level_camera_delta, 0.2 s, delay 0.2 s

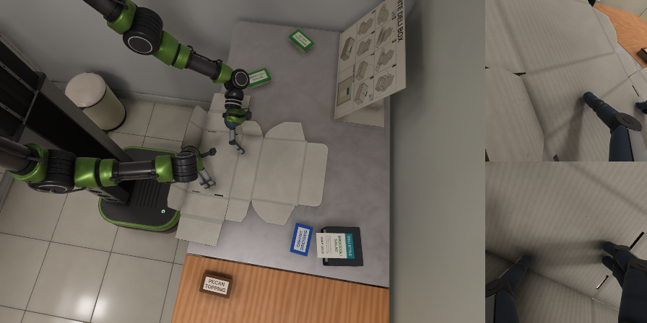R -158 1064 349, 23 97 0, 36 -9 -93, 107, tips 0 -62 146, 12 62 146, -12 62 145. L 2 1047 439, 41 60 -69, -70 -27 -66, 64, tips 0 35 146, 12 -51 148, -12 -41 148. Base. Camera 1084, -2 94 34, 100 2 0

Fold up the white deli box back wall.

R503518498502500514501t500499500i500499501m500500502 L489503511508525479526t500519499i500498498m500488498 B500500500
